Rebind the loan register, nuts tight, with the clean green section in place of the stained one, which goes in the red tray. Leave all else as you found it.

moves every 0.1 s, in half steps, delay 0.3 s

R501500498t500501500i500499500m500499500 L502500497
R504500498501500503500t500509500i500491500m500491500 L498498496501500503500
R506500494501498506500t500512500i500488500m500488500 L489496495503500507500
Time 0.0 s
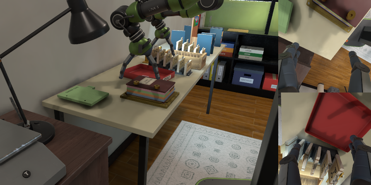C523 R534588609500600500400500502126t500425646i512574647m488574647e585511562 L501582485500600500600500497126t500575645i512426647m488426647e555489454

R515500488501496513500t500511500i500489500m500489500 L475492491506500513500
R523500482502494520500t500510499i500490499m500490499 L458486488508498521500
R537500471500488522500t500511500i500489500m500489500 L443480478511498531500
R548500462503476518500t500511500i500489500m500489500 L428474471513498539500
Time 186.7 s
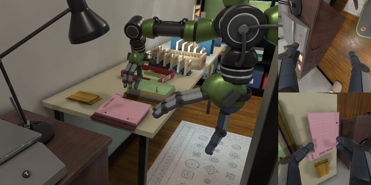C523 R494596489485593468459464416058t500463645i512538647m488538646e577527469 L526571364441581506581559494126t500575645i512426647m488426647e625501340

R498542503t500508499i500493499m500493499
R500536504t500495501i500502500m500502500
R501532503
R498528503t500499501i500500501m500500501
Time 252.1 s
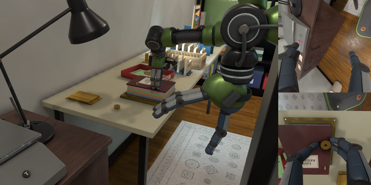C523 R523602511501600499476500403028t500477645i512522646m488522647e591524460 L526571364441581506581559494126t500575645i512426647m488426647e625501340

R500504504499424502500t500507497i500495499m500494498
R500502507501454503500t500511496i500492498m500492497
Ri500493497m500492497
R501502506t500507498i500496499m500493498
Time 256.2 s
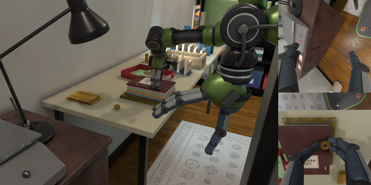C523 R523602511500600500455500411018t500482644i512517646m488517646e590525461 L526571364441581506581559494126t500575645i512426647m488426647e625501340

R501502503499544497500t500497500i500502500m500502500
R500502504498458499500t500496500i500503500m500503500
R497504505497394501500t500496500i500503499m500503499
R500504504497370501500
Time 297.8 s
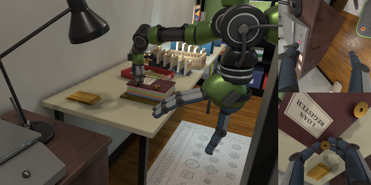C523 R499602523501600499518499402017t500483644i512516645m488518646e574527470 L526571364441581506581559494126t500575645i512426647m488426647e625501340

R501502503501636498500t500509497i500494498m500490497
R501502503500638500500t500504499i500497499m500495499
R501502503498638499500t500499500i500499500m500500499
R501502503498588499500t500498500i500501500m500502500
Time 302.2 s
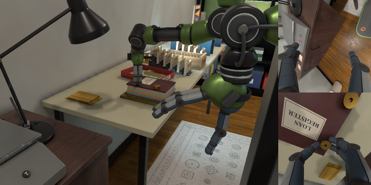C523 R499602523501600499528499404020t500481646i512518647m488519647e576527468 L526571364441581506581559494126t500575645i512426647m488426647e625501340

R502502504500616500500t500507498i500496499m500495499
R502502504500632500500
R502502504503636499500t500508497i500495498m500494498
R501502503503638499500t500509497i500493498m500492498
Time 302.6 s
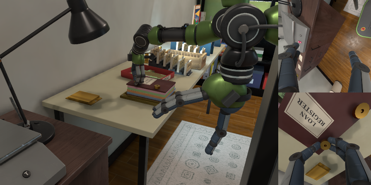C523 R499602523500600499522499402017t500483645i512516646m488518646e574527470 L526571364441581506581559494126t500575645i512426647m488426647e625501340

R502502501501636498500m500491497
R502502501500636500500t500505498i500495498m500495498
R501502503498636499500t500501500i500499500m500499500
R501502503499602497500t500498500i500501500m500501500
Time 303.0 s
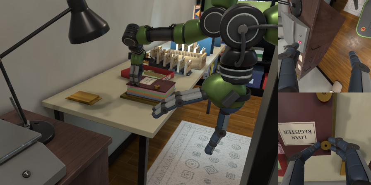C523 R499602523500600500452500412017t500483644i512517646m488518646e566526474 L526571364441581506581559494126t500575645i512426647m488426647e625501340

R500502504498518499500t500497500i500503500m500503500
R498504503498434499500t500496500i500503500m500504500
R498504503497384501500t500495500i500505500m500505500
R498502503497366501500t500495501
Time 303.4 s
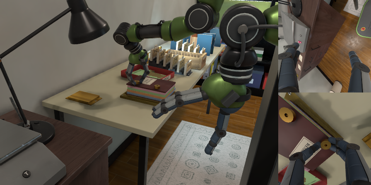C523 R500602523500600501404500471019t500483645i512518647m488519647e555525481 L526571364441581506581559494126t500575645i512426647m488426647e625501340

R500502504500364500500m500502500
R500504504500362500500t500503501i500495500m500495500
R498504503500364500500i500495500m500495500
R498504503499366502500t500505500i500495500m500495500
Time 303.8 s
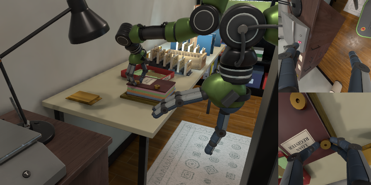C523 R499602523500600499439500421030t500477645i512523647m488524647e564526475 L526571364441581506581559494126t500575645i512426647m488426647e625501340

R497504501499372502500t500504500i500495500m500495500
R499504502500390504500t500503499i500498499m500498499
R499504502501460503500t500506497i500496498m500496498
R501504503501538503500t500511495i500493497m500493497
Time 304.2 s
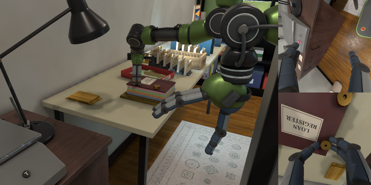C523 R499602523502600499507499400023t500480646i512520647m488520647e573527470 L526571364441581506581559494126t500575645i512426647m488426647e625501340

R502504504499598502500
R502502504500624500500t500508497i500495499m500494498
R502502504502634501500i500496499
R501502503503636499500t500508497i500495498m500493498
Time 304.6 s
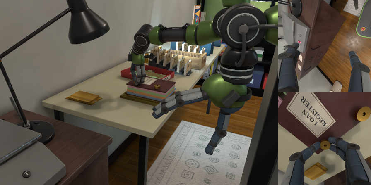C523 R499602523501600500539499408018t500482645i512517646m488518646e576527468 L526571364441581506581559494126t500575645i512426647m488426647e625501340

R501502503501638498500t500510497i500493498m500492498
R501502503501638498500t500509497i500494498m500493498
R501502503499636497500t500504499i500497499m500497499
R501502503498634499500t500499500i500501500m500500499
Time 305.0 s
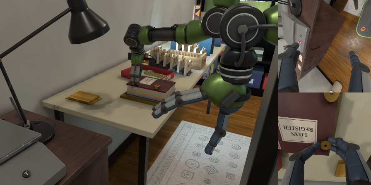C523 R499602523500600500454500411017t500483644i512517646m488518646e564526475 L526571364441581506581559494126t500575645i512426647m488426647e625501340

R501502503498570499500t500498500i500502500m500502500
R500502504498482499500t500496500i500503500m500503500
R500504504498406499500t500495500i500503500m500504500
R498504503499374502500t500496500i500503500
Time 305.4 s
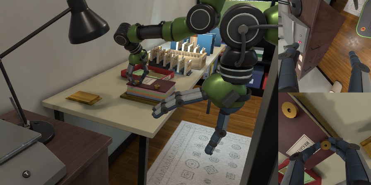C523 R499602523500600500407500464019t500483645i512517646m488519646e556525480 L526571364441581506581559494126t500575645i512426647m488426647e625501340

R501504503499364502500m500501500
R498502503499362502500t500500501i500500501
R498504503500362500500t500503501i500496501m500496501
R498504503500364500500
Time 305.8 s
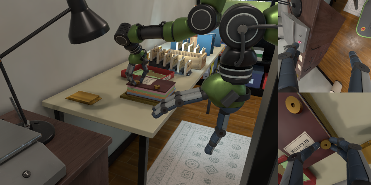C523 R499602523500600500422500437027t500478645i512521646m488523646e559526478 L526571364441581505581559494126t500575645i512426647m488426647e625501340

R498504503499368502500t500505500i500495500m500496500
R497504501499374502500t500501500i500498500m500499500
R498504503501414503500t500505498i500495498m500496498
R501504503501492503500t500509497i500493498m500493498
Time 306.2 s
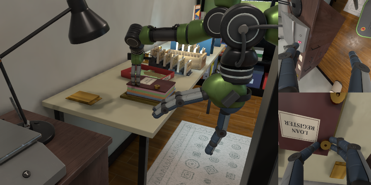C523 R499602523502600499505499400023t500480646i512519647m488520647e574527470 L526571364441581506581559494126t500575645i512426647m488426647e625501340

R501504503501566503500t500510496i500492497m500492497
R502502504502612501500t500508497i500495498m500494498
R501502506502630501500
R502502504503636499500t500509497i500495498m500494498
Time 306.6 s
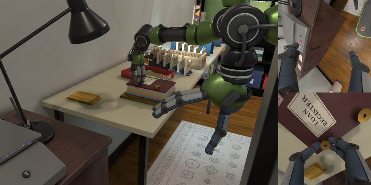C523 R499602523501600500541499409018t500482645i512516646m488518646e576527468 L526571364441581506581559494126t500575645i512426647m488426647e625501340

R501502503501636498500t500509497i500493498m500492498
R501502503501636498500t500510496i500492497m500491497
R501502503500636500500t500507498i500494498m500493498
R501502503500638500500t500502499i500498499m500498499
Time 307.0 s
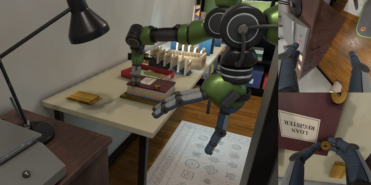C523 R499602523500600499476499403018t500483644i512516646m488519646e569527472 L526571364441581506581559494126t500575645i512426647m488426647e625501340

R501500503498616499500t500499500i500501500m500501500
R500502504499536497500t500497500i500502500m500503500
R498502506498450499500t500496500i500503500m500503500
R500504504497390501500t500495500i500505500m500504500
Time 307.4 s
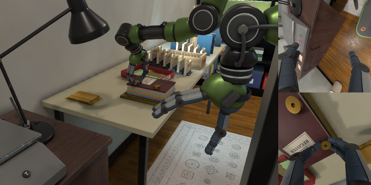C523 R499602522499600501408500462018t500483645i512517646m488519646e555525480 L526571364441581506581559494126t500575645i512426647m488426647e625501340

R498502503497368501500t500495500i500505500
R501502503500362500500t500496501i500504500m500502500
R498504503500362500500t500503501i500496500m500495500
R498504503500364500500t500503501i500495500m500495500
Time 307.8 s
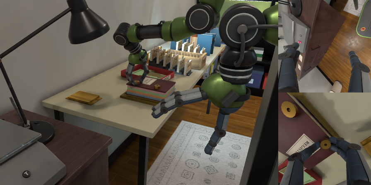C523 R499602523500600500415500447025t500479645i512521646m488522646e558525479 L526571364441581505581559494126t500575645i512426647m488426647e625501340

R498504503499366502500t500505500
R499504502499370502500t500504500i500495500m500495500
R499504502499378502500t500503499i500499499m500499499
R498504503501412503500t500505498i500496499m500496499
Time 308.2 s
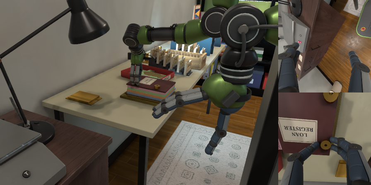C523 R499602523501600499482499402025t500479646i512521647m488521646e569527472 L526571364441581506581559494126t500575645i512426647m488426647e625501340

R498504503501452503500t500510496i500494498m500494498
Rt500510496i500493498m500492498
R501504503499496502500t500507497i500495498m500493498
Rt500506498
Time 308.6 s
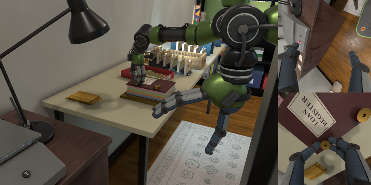C523 R499602523501600500555499416019t500482645i512518646m488519646e578527467 L526571364441581506581559494126t500575645i512426647m488426647e625501340

R501502503
R501502503499502502500
R501504503500532500500
R502504504500572500500
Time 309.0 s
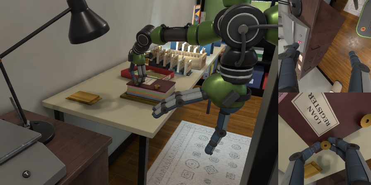C523 R499602523501600500558500419018t500483644i512517646m488518646e578527467 L526571364441581506581559494126t500575645i512426647m488426647e625501340

R502502504500606500500
R502502504500624500500t500507498
R502502504501634498500i500496499
R502502504501636498500t500509497i500495499m500493498
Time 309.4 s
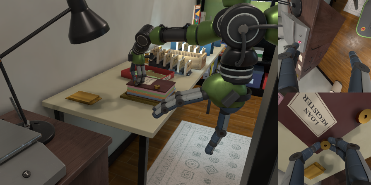C523 R499602523501600500543499410018t500482645i512516645m488518646e577527468 L526571364441581506581559494126t500575645i512426647m488426647e625501340

R501502503501638498500i500494498m500492497
R501502503501636498500t500510497i500493498m500491497
R502502501501636498500t500505499i500496499m500495499
R502502501501636498500t500499500i500499500m500500501
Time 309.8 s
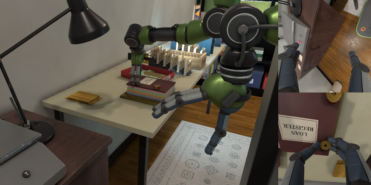C523 R499602523500600499458499409017t500483645i512517646m488518646e565526474 L526571364441581506581559494126t500575645i512426647m488426647e625501340

R501502503t500498500i500501500m500501500
R500502504498500499500t500497500i500503500m500502500
R498504506497420501500t500496500i500504500m500503499
R500504504497376501500t500495500i500505500m500505500
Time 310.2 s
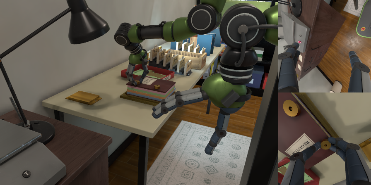C523 R499602522500600501405500469019t500482645i512517646m488519647e554525481 L526571364441581506581559494126t500575645i512426647m488426647e625501340

R500504504498364499500t500495500i500505500
R499504502500362500500i500503500
R498504503499364502500t500504500i500496500m500495500
R498504503499364502500t500504500i500496500m500495500
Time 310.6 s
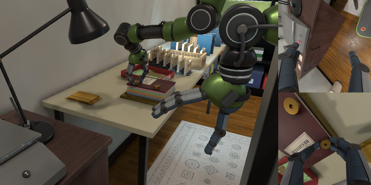C523 R499602523500600500420500440026t500479645i512521646m488522646e559526478 L526571364441581506581559494126t500575645i512426647m488426647e625501340

R498504503499366502500i500495500m500495500
R497504501499372502500t500504500i500495500m500495500
R499504502501402503500t500501500i500499500m500499500
R501504503501476503500t500502499i500499499m500497499
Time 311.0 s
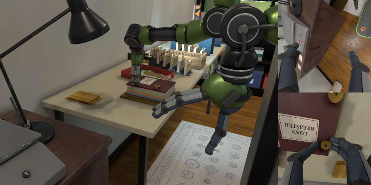C523 R499602523501600499501499400024t500479645i512521646m488520647e573527470 L526571364441581506581559494126t500575645i512426647m488426647e625501340

R502504504501552503500t500506498i500496499m500495498
R502504504499604502500t500510496i500493498m500491497
R502502504502626501500t500508497i500495498m500493497
R502502504503634499500t500507498i500496499m500493498
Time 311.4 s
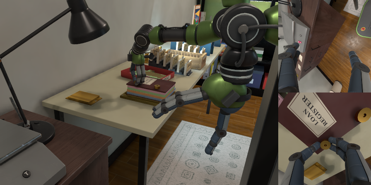C523 R499602523501600500547499412021t500481645i512519646m488519647e577527468 L526571364441581506581559494126t500575645i512426647m488426647e625501340

R501502503501638498500t500508498i500495499m500492498
R501502503501638498500t500509497i500494498m500491497
R501502503500638500500t500507497i500494498m500492497
R501502503500636500500t500503499i500498499m500497499
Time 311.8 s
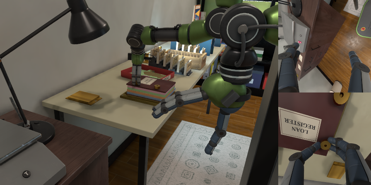C523 R499602523500600499480499402018t500483644i512517646m488518646e570527472 L526571364441581506581559494126t500575645i512426647m488426647e625501340

R501502503498626499500t500499500i500501500m500501500
R501502503498554499500t500497500i500502500m500502500
R500502504498464499500t500496500i500503500m500503500
R500504504498396499500t500495500i500504500m500504500
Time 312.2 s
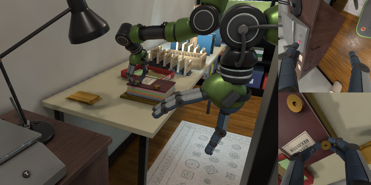C523 R499602523499600501409500458018t500483644i512517646m488519647e556525480 L526571364441581506581559494126t500575645i512426647m488426647e625501340

R498502503498370499500
R499504502498364499500
R498504503499364502500t500501501i500498501m500496500
R498504503499364502500t500503501i500496501m500495500
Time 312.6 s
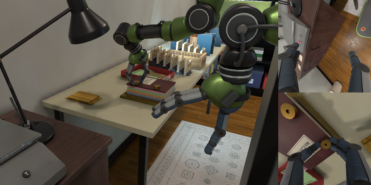C523 R499602523500600500419500442026t500479644i512521646m488522647e560526477 L526571364441581505581559494126t500575645i512426647m488426647e625501340

R498504503499364502500i500496500m500495500
R498504503501368503500t500504500i500495500m500495500
R499504502501374503500t500502499i500498499m500498499
R499502502501430503500t500505498i500496498m500496498
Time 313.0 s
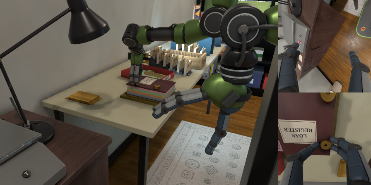C523 R499602523501600499488499401024t500479645i512520647m488520647e572527471 L526571364441581506581559494126t500575645i512426647m488426647e625501340

R500502504501510503500t500508496i500493497m500493497
R502504504499578502500t500510496i500492497m500492497
R502504504499616502500t500507498i500495499m500494498
R502502504502632501500t500505499
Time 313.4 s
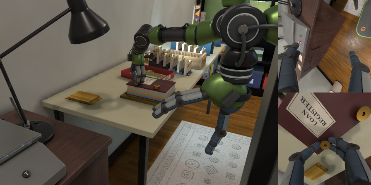C523 R499602523501600500547500412019t500481645i512517646m488518646e577527468 L526571364441581506581559494126t500575645i512426647m488426647e625501340

R502502504503636499500t500506498m500494498
R502502504501638498500t500508497i500494498m500493498
R501502503501636498500t500509497i500493498m500491498
R501502503498638499500t500505499i500496499m500495499
